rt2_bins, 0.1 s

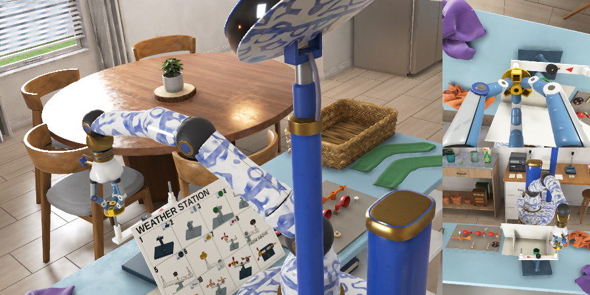R 626 159 254, 1 0 -100, -35 -94 0, 14, tips 0 -14 146, 13 8 145, -13 8 146. Base. Camera -594 828 1048, 67 -60 -43, -70 -71 -10

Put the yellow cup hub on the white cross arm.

0 128 129 124 131 130 128 255 128 128 128 128 128 128 128 128 128 128 128 128
